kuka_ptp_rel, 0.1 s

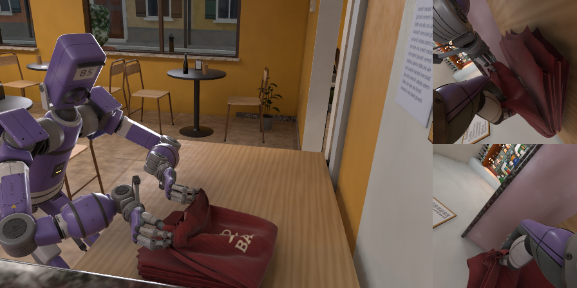R joints 84 40 -61 110 -22 -90 166, 668 -223 132, 98 12 -14, 12 -99 0, 3, tips 12 37 124, 22 53 126, 4 56 127, -12 48 121. L joints 91 30 -67 112 -3 -47 -22, 643 -16 133, 98 12 -14, -12 99 0, 1, tips 18 -41 124, 21 -59 125, 4 -56 126, -13 -52 122. Torso joints 282. Base. Camera 1082 -892 698, -37 86 -36, 91 40 3

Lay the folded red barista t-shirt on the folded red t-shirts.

R: PTP_REL {A1 -1.61, A2 -0.02, A3 0.82, A4 0.56, A5 -1.44, A6 0.21, A7 -0.01}
R: GRIP(0.0)
L: PTP_REL {A1 -1.03, A2 0.06, A3 0.05, A4 0.55, A5 -1.39, A6 -0.05, A7 0.43}
L: GRIP(0.0)
